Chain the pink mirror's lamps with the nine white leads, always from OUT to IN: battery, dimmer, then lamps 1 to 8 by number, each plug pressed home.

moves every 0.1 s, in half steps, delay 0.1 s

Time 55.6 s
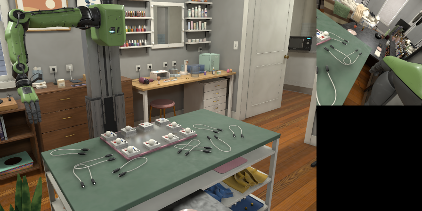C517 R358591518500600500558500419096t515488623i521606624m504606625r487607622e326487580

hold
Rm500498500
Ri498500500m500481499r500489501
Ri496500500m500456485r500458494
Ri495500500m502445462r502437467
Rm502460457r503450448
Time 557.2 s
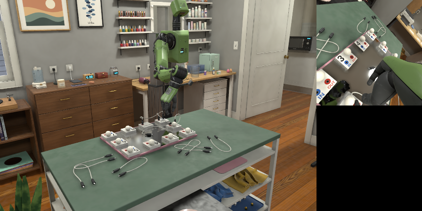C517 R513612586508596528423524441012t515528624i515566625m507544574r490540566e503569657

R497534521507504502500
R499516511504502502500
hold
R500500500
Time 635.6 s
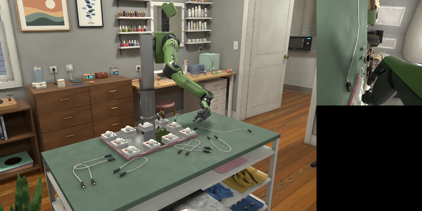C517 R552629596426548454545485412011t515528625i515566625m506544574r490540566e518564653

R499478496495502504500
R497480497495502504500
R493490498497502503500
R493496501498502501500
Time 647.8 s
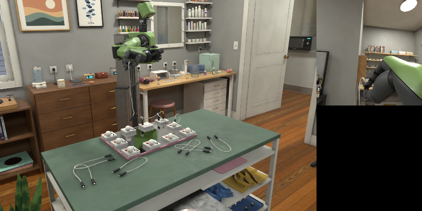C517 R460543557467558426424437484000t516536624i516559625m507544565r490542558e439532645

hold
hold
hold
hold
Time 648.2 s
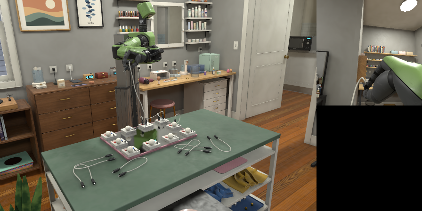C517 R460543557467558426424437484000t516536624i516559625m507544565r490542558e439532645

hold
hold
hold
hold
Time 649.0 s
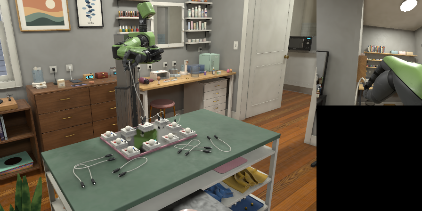C517 R460543557467558426424437484000t516536624i516559625m507544565r490542558e439532645

hold
hold
hold
hold
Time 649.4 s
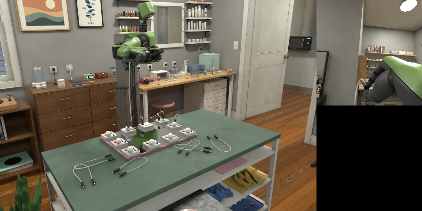C517 R460543557467558426424437484000t514536625i516559625m507544565r490542558e439532645

hold
hold
Rt502505498
hold
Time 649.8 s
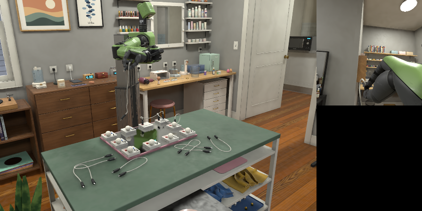C517 R460543557467558426424437484000t514536625i516559625m507544565r490542558e439532645

hold
hold
hold
hold
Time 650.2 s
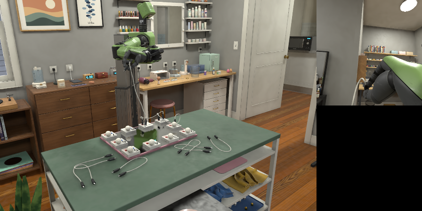C517 R460543557467558426424437484000t515536624i516559625m507544565r490542558e439532645

hold
hold
hold
hold
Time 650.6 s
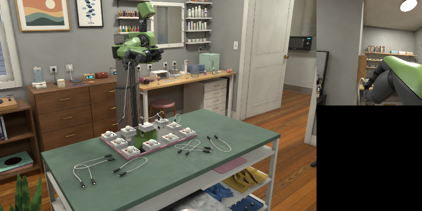C517 R460543557467558426424437484000t515536624i516559625m507544565r490542558e439532645

hold
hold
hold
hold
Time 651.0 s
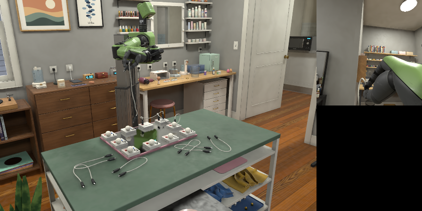C517 R460543557467558426424437484000t515536624i516559625m507544565r490542558e439532645

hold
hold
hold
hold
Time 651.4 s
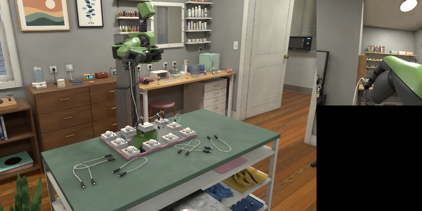C517 R460543557467558426424437484000t515536624i516559625m507544565r490542558e439532645

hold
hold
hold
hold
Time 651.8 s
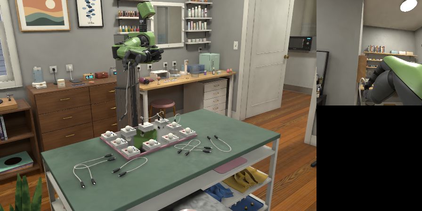C517 R460543557467558426424437484000t515536624i516559625m507544565r490542558e439532645

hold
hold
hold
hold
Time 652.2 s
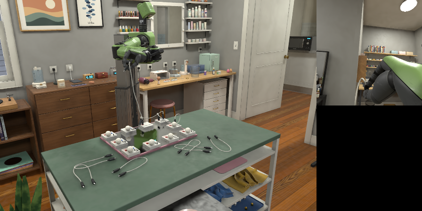C517 R460543557467558426424437484000t515536624i516559625m507544565r490542558e439532645

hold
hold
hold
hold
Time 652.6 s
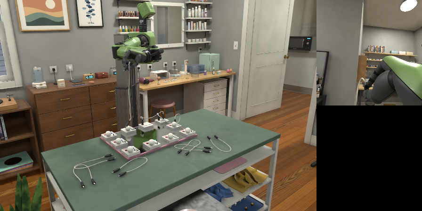C517 R460543557467558426424437484000t515536624i516559625m507544565r490542558e439532645

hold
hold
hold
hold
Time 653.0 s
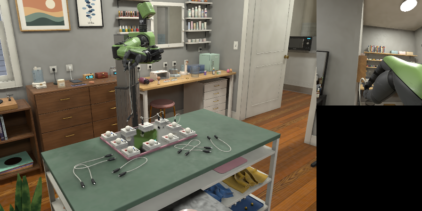C517 R460543557467558426424437484000t515536624i516559625m507544565r490542558e439532645

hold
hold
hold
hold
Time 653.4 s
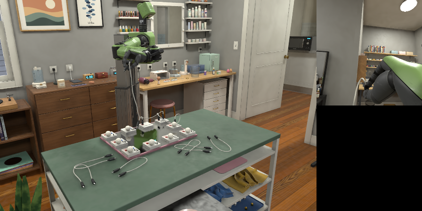C517 R460543557467558426424437484000t515536624i516559625m507544565r490542558e439532645

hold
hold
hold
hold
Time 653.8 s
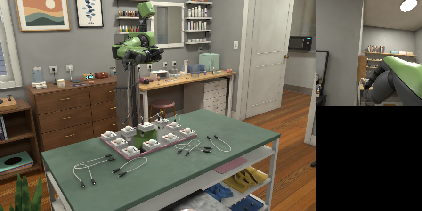C517 R460543557467558426424437484000t515536624i516559625m507544565r490542558e439532645

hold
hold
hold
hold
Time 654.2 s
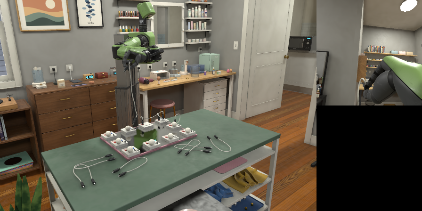C517 R460543557467558426424437484000t515536624i516559625m507544565r490542558e439532645

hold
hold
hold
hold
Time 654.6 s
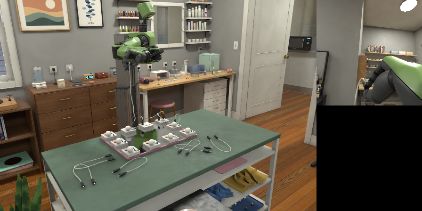C517 R460543557467558426424437484000t515536624i516559625m507544565r490542558e439532645

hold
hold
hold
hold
